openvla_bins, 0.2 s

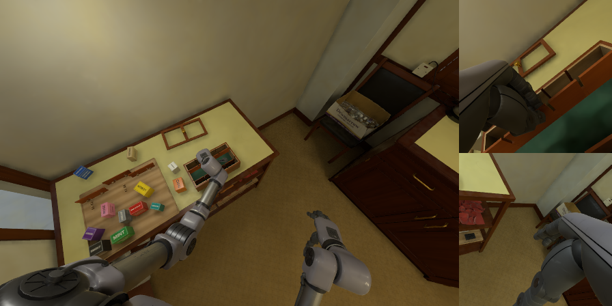R 318 301 610, 0 47 88, 34 -83 45, 96, tips 15 -12 123, 26 105 124, 5 106 125, -16 106 122, -40 102 103. L -128 40 923, -4 38 92, 46 83 -32, 0, tips 16 -40 123, 21 -53 125, 5 -52 125, -12 -43 56, -28 -40 51. Base. Camera 1783, 0 -47 -88

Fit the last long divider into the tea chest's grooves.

128 128 128 128 128 128 255 128 128 128 128 128 128 128 128 128 128 128 128 128 128 128 128 129 130 130 129 129 0 127 129 129 128 128 128 128 128 128 128 128 128 128 128 128 128 128 128
